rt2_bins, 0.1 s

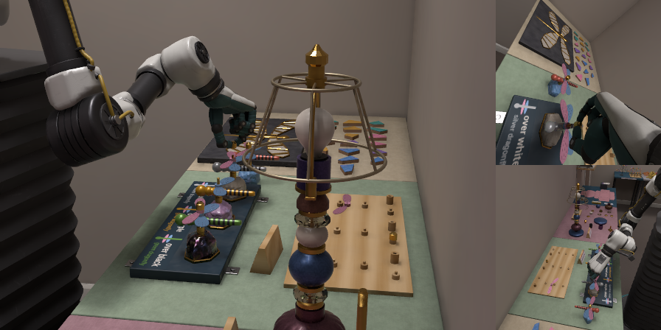R 349 -369 119, -5 -21 -98, 97 -26 1, 3, tips 18 33 106, 18 57 109, 7 45 63, -10 42 56, -22 42 51. Base. Camera -899 -967 526, 87 40 -30, 41 -91 0

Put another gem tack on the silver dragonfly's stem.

0 128 128 128 128 128 128 255 128 128 128 128 128 128 128 128 128 128 128 128 128 128 128 128 128 128
